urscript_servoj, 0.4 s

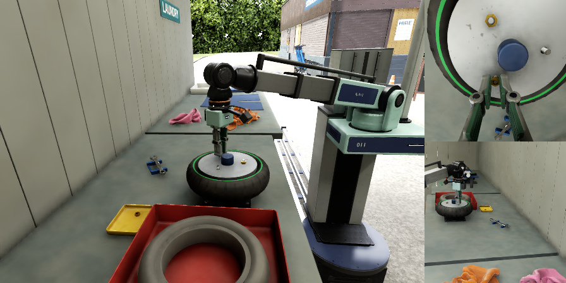R joints 58 101 140 140 0 -101 -117, 438 -616 132, 0 0 -100, 86 -51 0, 12. Torso joints 528. Base. Camera 1134 -547 429, -93 -12 -36, -12 99 -3
servoj([1.0087, 1.7630, 0.140, 0.140, 0.0025, -1.7606, -2.0384])
rq_move(223)
set_torso([0.528])
set_base([0.000, 0.000, 0.0000])

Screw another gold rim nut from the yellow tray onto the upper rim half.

servoj([1.0086, 1.7569, 0.140, 0.140, 0.0022, -1.7551, -1.9945])
rq_move(254)
